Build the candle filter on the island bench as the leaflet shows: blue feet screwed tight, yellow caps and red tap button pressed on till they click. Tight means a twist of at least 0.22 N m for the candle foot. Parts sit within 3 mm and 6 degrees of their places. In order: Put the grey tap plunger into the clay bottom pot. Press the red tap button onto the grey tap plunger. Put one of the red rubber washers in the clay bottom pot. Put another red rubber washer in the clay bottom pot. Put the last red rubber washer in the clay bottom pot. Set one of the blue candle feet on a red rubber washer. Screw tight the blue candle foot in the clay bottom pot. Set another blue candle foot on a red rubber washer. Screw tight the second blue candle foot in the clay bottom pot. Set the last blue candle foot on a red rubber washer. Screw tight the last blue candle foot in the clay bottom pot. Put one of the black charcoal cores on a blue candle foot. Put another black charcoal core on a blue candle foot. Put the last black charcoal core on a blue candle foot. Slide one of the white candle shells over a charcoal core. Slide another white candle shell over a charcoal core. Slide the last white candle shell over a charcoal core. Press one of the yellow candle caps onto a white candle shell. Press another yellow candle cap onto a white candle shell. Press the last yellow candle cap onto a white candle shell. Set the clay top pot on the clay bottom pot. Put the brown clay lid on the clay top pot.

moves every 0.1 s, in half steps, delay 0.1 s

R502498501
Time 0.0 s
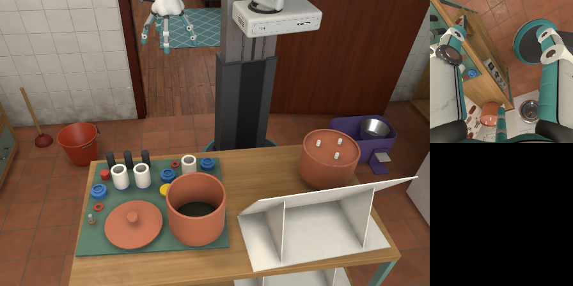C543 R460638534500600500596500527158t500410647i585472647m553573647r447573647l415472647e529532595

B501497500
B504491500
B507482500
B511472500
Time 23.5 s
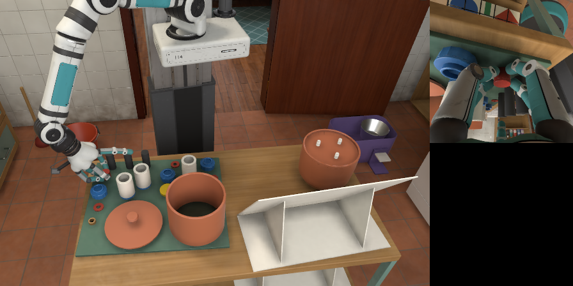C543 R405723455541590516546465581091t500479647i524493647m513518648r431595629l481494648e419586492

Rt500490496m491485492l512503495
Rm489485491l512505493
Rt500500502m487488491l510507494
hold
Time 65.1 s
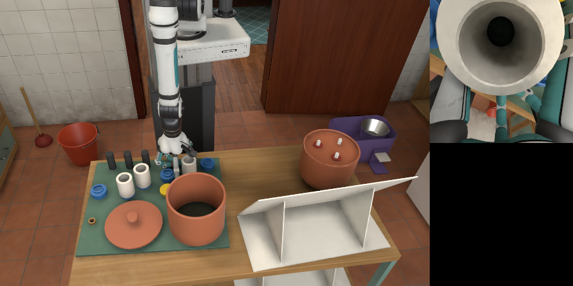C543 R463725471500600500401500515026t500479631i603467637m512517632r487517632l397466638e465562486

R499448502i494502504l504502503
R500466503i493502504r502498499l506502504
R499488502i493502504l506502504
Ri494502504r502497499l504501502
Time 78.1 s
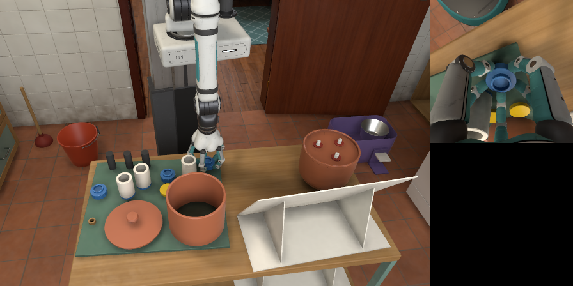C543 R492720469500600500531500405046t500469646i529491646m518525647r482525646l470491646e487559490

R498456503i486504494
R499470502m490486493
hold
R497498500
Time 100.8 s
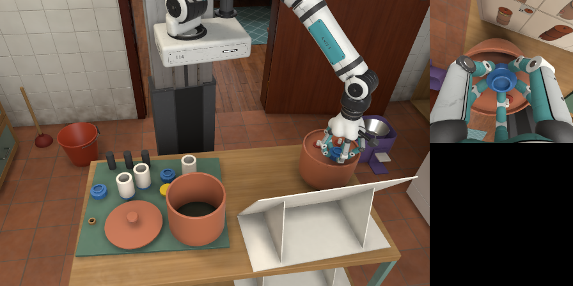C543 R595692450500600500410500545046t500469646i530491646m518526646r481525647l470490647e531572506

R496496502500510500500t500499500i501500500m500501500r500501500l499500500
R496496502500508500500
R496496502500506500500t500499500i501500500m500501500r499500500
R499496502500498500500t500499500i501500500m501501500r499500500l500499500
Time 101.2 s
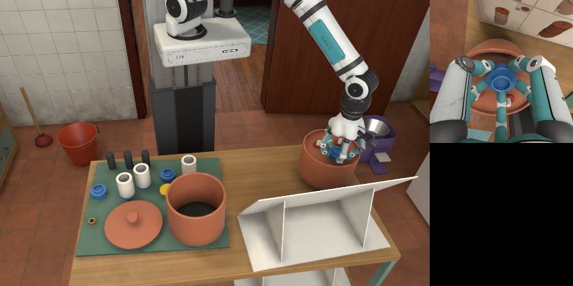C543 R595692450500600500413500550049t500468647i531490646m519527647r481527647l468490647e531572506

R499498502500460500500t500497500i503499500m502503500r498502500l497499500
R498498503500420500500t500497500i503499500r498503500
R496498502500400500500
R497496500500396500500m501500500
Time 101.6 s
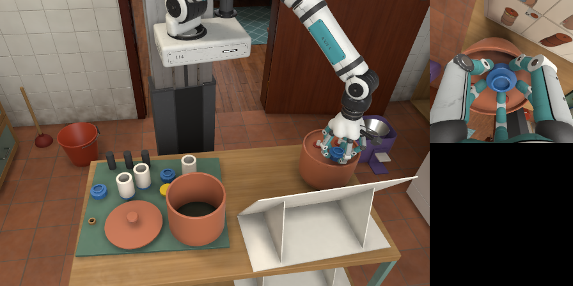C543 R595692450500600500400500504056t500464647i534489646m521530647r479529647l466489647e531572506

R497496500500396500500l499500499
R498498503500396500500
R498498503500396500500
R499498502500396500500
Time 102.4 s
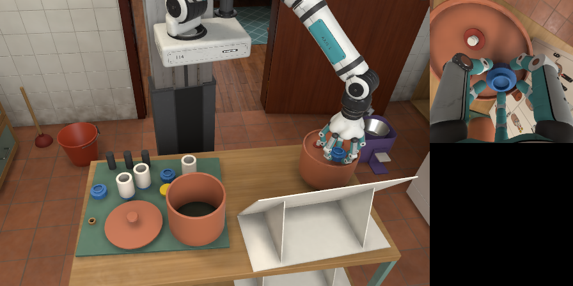C543 R595692450500600500484500401057t500464647i534489646m521529647r478530647l465489646e531572506

R499498502500396500500
R497496500500396500500
R496496502500396500500
R496496502500396500500
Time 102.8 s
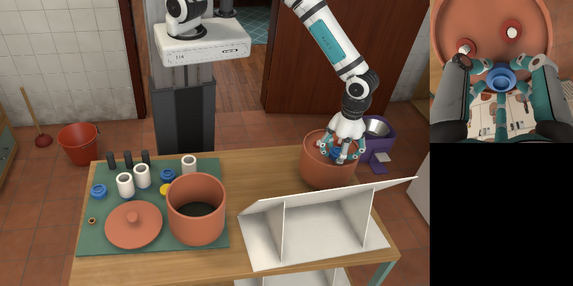C543 R595692450500600500558500419057t500464647i534489646m521529647r478530647l465489646e531572506

R499498502500396500500
R499498502500396500500
R499498502500398500500
R496496502500398500500
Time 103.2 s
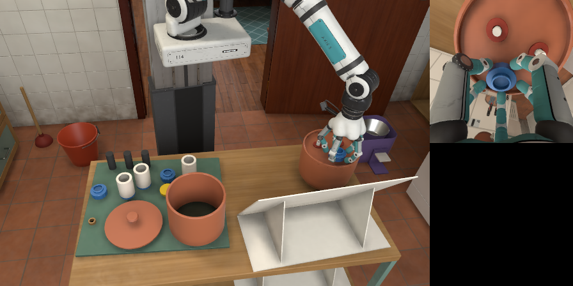C543 R595692450500600500600500492057t500464647i534489646m521529647r478530647l465489646e531572506

R496496502500396500500
R497498500500396500500
R499498502500396500500
R498498503500396500500
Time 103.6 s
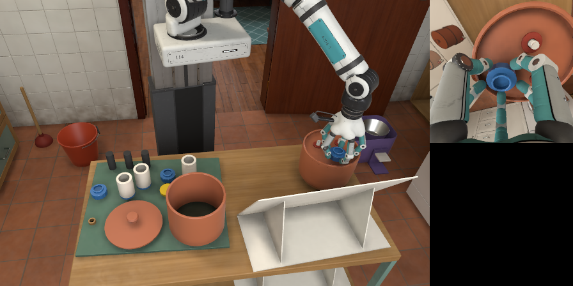C543 R595692450500600500577500564057t500464647i534489646m521529647r478530647l465489646e531572506

R498496503500398500500
R496496502500430500500
R497496500500472500500
R497498500
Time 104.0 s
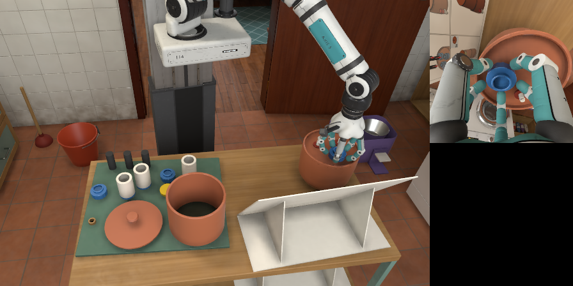C543 R595692450500600500537500593057t500464647i534489646m521529647r478530647l465489646e531572506

hold
Rt500502500m499499500r501499500
R498498503500496500500t500505500i496501500m497496500r503496500l504501500
R498498503500492500500t500505500r504495500
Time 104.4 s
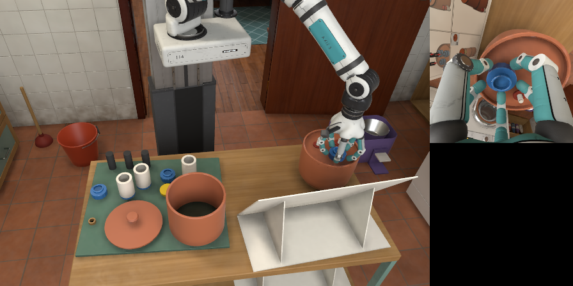C543 R595692450499600500535500594051t500467647i533489646m520527647r480528647l466489646e531572506

R497498500500490500500t500505500i496501500m497496500r504495500l504501500
R497496500500492500500t500500499i496501500m499498500r504495500l504501500
R499496502500494497500i501500500m500500499r501499499l504501500
R499498502t500503499i499500500m499498499r502497499l501500500
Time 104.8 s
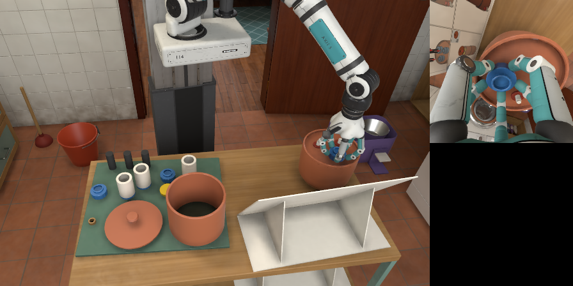C543 R595692450500600500530500595049t500467647i532490647m519527647r481526648l469490647e531572506

R497498500500532500500t500507498i494502498m496494498r504494497l504502498
R496498502500574500500t500510497i488504495m493490496r507490495l508503496
R496498502500598500500t500511496i486504494m491488494r509487494l511504495
R496498502500604500500i487504495
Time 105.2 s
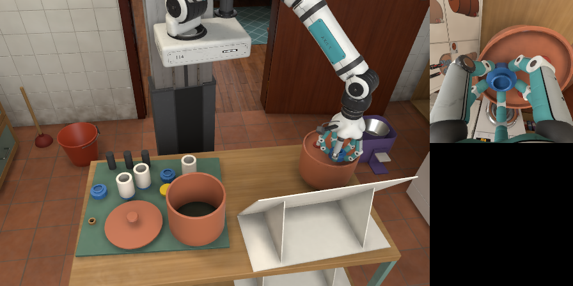C543 R595692450500600500568500573046t500469646i530490646m519526647r482525647l470491646e531572506

R499496502500604500500m492489495l510503496
R499496502500604500500r509488494
R499496502500604500500
R498496503500604500500
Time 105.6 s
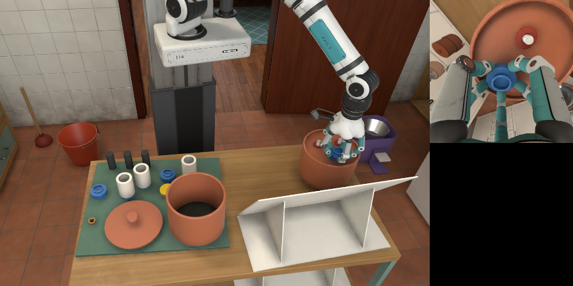C543 R595692450499600500600501495046t500469647i530490646m519525646r482525647l471490646e531573506

R498498503498604499500
R497498500498604499500
R497496500500604500500
R497496500500606500500
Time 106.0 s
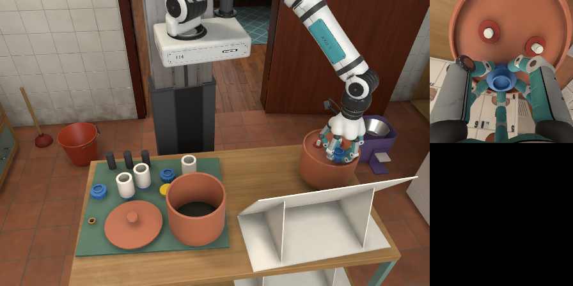C543 R595692450499600500575501434046t500469647i530490646m519525646r482525647l471490646e531573506

R499498502498606499500
R499496502498604499500
R499496502500604500500
R497498500500604500500
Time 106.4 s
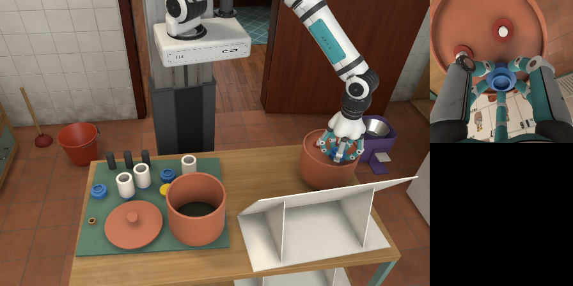C543 R595692450499600500506500400046t500469647i530490646m519525646r482525647l470490646e531573506

R497496500498604499500
R497496500498604499500
R499498502500604500500
R499498502500604500500i488505495m491490495l511502496
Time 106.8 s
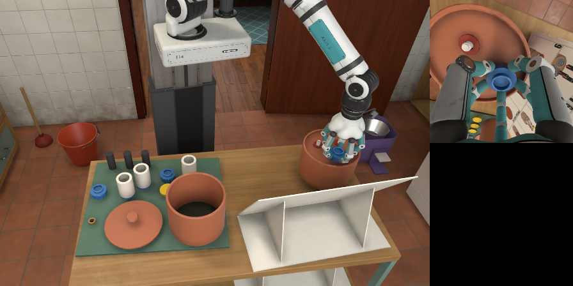C543 R595692450500600500435500424046t500469647i530490646m519525646r482525647l470491646e531573506

R497496500498604499500
R497496500498602499500
R497496500500570500500
R499498502500530500500t500510497i490508496m488493496r504486495l513497496
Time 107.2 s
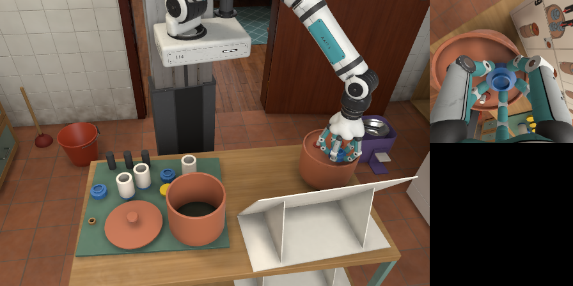C543 R595692450500600500402500480046t500469647i528487646m521523646r486528647l469495646e531572506

Ri491510496m487495496r502484495l514494496
Ri492511495r501483494l515493495
Rt500508497i493509496m489495496r502486495l513494496
R496498502t500503499i497503499m495498499r501494499l504502499
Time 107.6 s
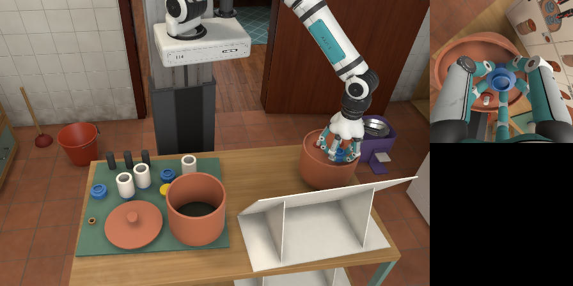C543 R596692450500600500402500482046t500470647i528488646m520524646r485528647l470489646e531572506

Rt500499500i500499500m501499500r501500500l498506500
Rt500499500i501499500m501500500l499503500
Rt500499500i501499500r500500499l498503500
Rt500499500i501500500m500501500r499500500
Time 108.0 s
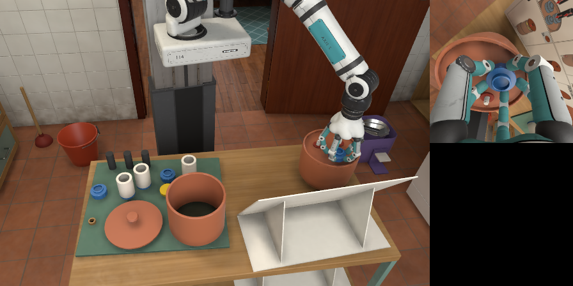C543 R595692450500600500401500483049t500467647i529486646m522524647r486530647l467492647e531572506

Rt500498500i502500500m501502500r498501500l497502500
Rt500493499i507499500m502506499r494504499l494499499
Rt500495499i506500500r494503499l495497499
Ri504501501m500505500r495501500l498496500
R496494502i502502500r497499500l501497500
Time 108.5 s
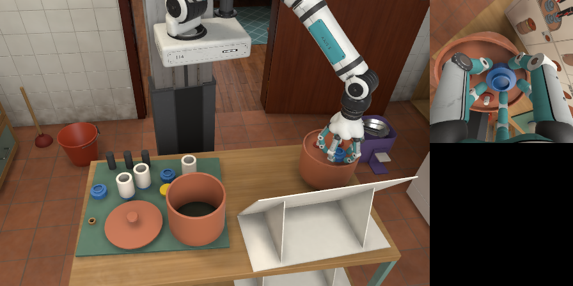C543 R595692450500600500401500484060t500462646i535486646m524529646r480532647l462491646e531572506

R489470501
R477440500l501499500
R446440498500496500500
R410462495500490500500
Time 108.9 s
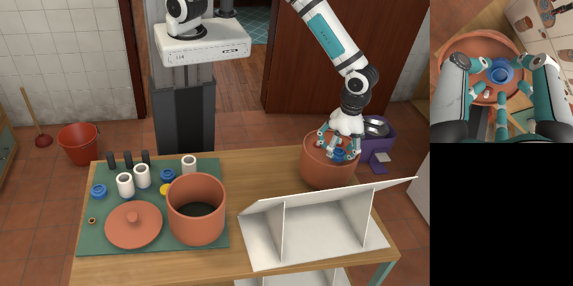C543 R590683450500600500402500483060t500462646i536488646m523531647r478531647l464489646e526565508

R389484492500480500500
R387494492502474501500
R387498495502472501500
R387498495500472500500
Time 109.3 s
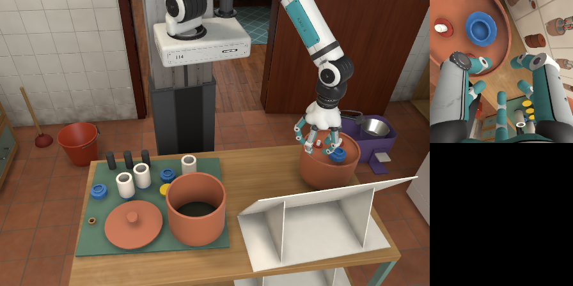C543 R569682448500600500405500468060t500462646i536488646m523531647r478531647l464489646e514554508

R385498494499472502500
R385498494499470502500
R385500494502470501500
R385500494502472501500
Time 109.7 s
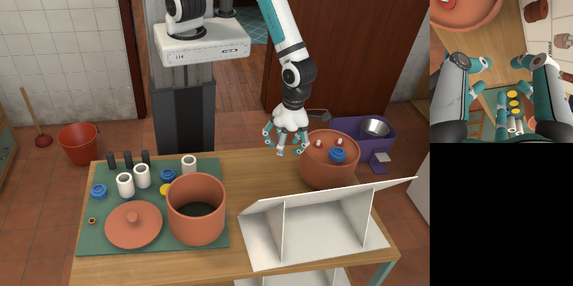C543 R545682447500600500414500448060t500462646i536488646m523531647r478531647l464489646e503548508

R387502492499472502500
R387502492499470502500
R387504495500470500500
R387504495500472500500
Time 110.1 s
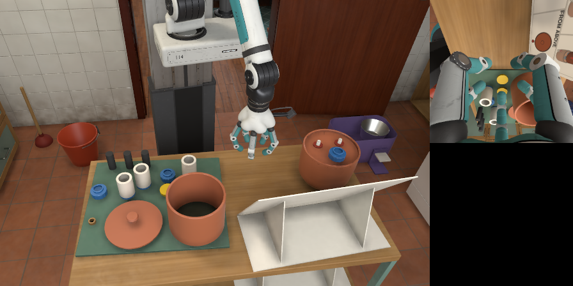C543 R518683445501600500429500429060t500462646i536488646m523531647r478531647l464489646e492544508

R385508494500472503500
R387508492500470503500
R388510493499470502500
R388510493499472502500
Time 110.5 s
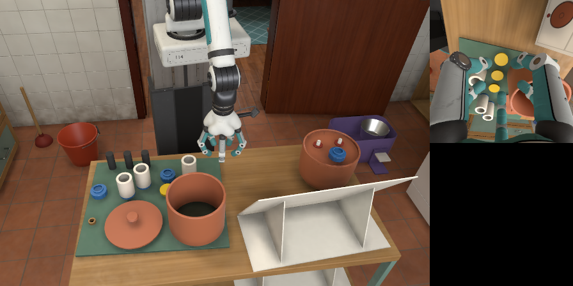C543 R494685443500600500447500416060t500462646i536488646m523531647r478531647l464489646e482543507

R387512495500472500500
R387512492500470500500
R388514493499470502500
R388516493500472503500
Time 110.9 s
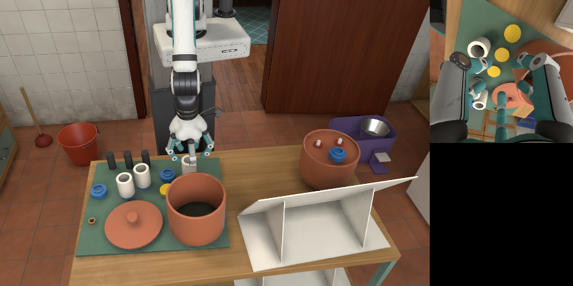C543 R473687441501600500464500407060t500462646i536488646m523531647r478531647l464489646e471544504

R390518495500472503500
R389518492499470502500
R391518493499470502500
R390520495499472502500
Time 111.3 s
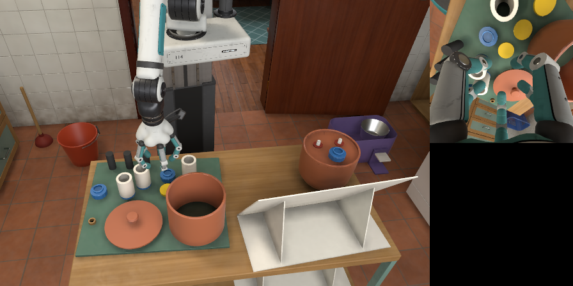C543 R449691440500600500484500401060t500462646i536488646m523531647r478531647l464489646e460548500

R390520495500472500500
R390520495502470501500
R391520493500470503500
R393522494499474502500
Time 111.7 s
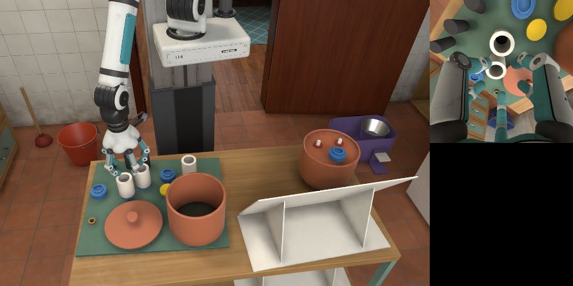C543 R422697438501600500509500400060t500462646i536488646m523531647r478531647l464489646e447555497

R404534496499482502500
R418552497
R447566496
R474568497
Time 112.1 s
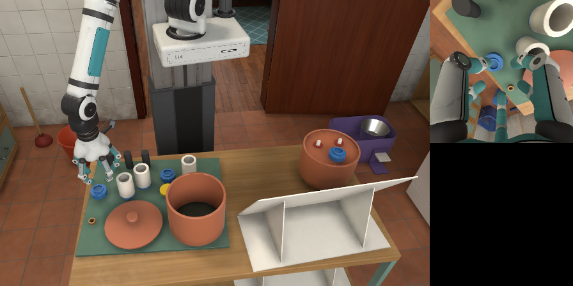C543 R406706437501600500517500401060t500462646i536488646m523531647r478531647l464489646e436566493

R493546502
R500516503
hold
hold
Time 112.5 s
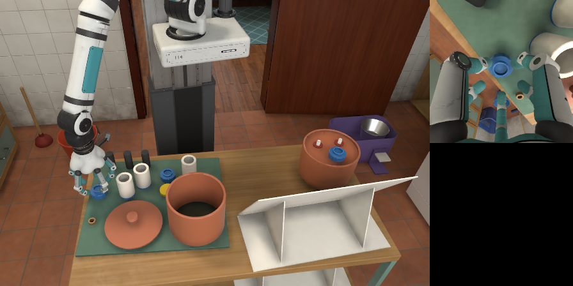C543 R404714437500600500517500401060t500462646i536488646m523531647r478531647l464489646e435570490

hold
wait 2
R503498502
R505498504
R503498502
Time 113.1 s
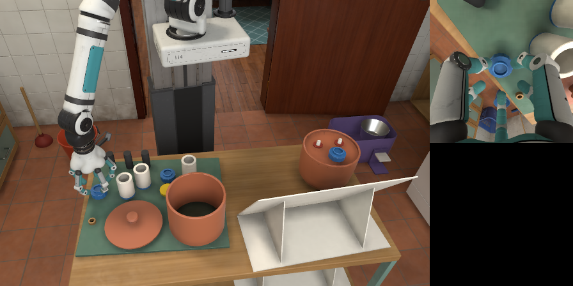C543 R404714437500600500517500401060t500462646i536488646m523531647r478531647l464489646e435570490

hold
hold
R499522507
R498546509
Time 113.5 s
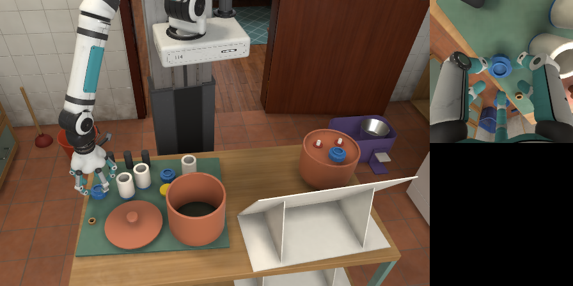C543 R404717437500600500517500401060t500462646i536488646m523531647r478531647l464489646e434571490

R499548507
R500534503
R500516503
hold
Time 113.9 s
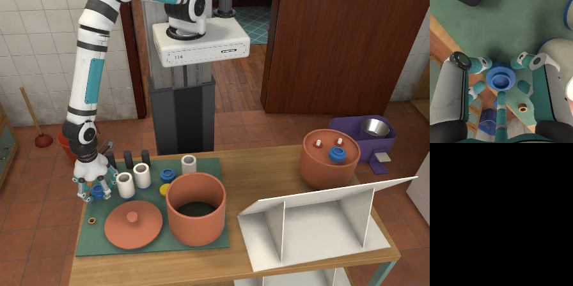C543 R404724438500600500517500401060t500462646i536488646m523531647r478531647l464489646e433577487

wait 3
Rt500503500i498501500m498497500r502497500l503500500
Rt500504500i496502500m497496500r502496500l504501500
Rt500504500m497496500r502496500l504501500
Rt500504500i496501500m497496500r503496500l504501500
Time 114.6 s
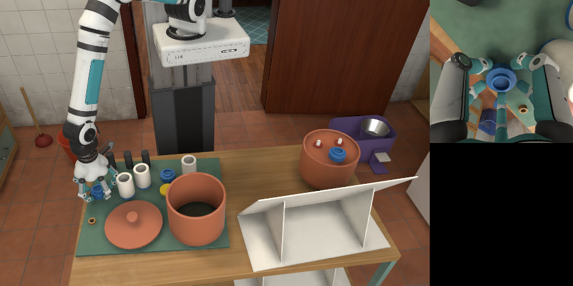C543 R404724438500600500517500401053t500465646i533489646m521528647r480528647l467489646e433577487

Rt500504500i496501500m497496500r503496500l504501500
Rt500504500i496501500m497496500r503496500l504501500
Rt500501500i499500500m499499499r501499499l501500500
Rt500504498i494502498m495494497r504494497l506502498
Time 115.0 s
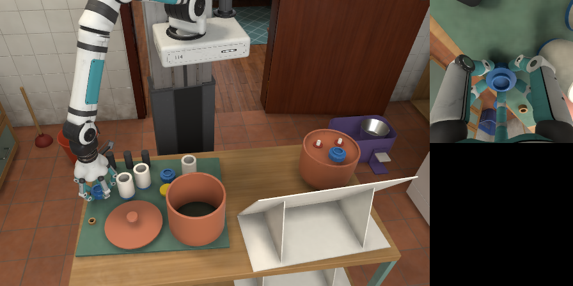C543 R404724438500600500517500401048t500468647i531490647m519526647r481526647l469490647e433577487

Rt500508496i489504495m492490494r508489494l512504495
Rt500511495i485505493m490487493r510486493l515505493
Rt500510496m491488494r509487494
hold
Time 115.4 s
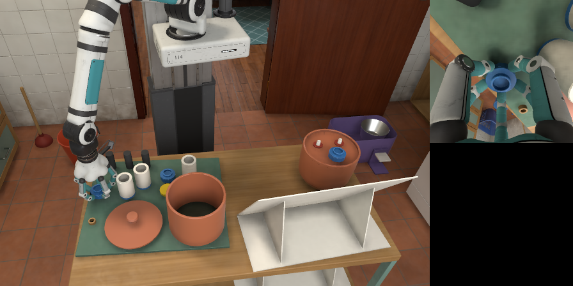C543 R404724438500600500517500401045t500469646i530490646m518524646r482525646l470490646e433577487

R500492503
R500480503l513506494
R502466501
R502454501
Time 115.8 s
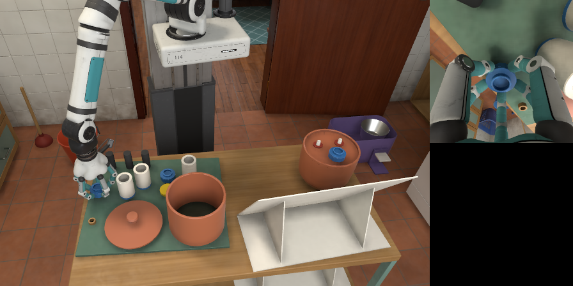C543 R404720438500600500517500401045t500469646i530490646m518524646r482525646l470490646e433574489

R502458501
R500478503
hold
hold
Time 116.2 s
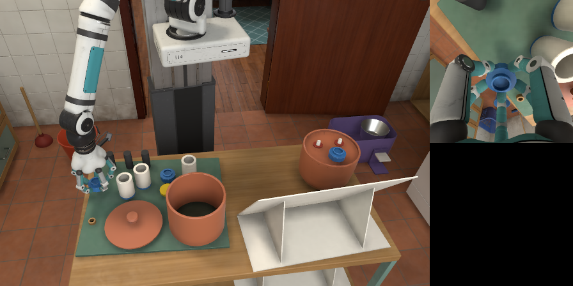C543 R404715438500600500517500401045t500469646i530490646m518524646r482525646l470490646e434570490

hold
R508464503
R519432505
R547422509
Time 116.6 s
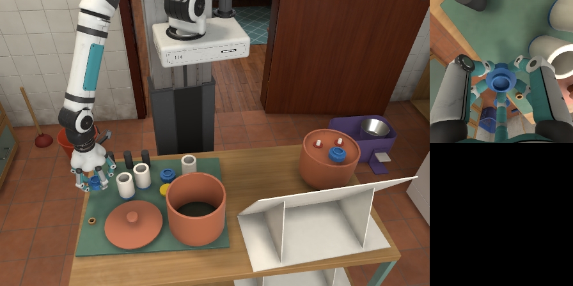C543 R406706438500600500517500401045t500469646i530490646m518524646r482525646l470490646e437565493

R574436515500496500500
R594456516500474500500
R603476518501450498500
R608486519501438498500m492488494r507487494l514505494
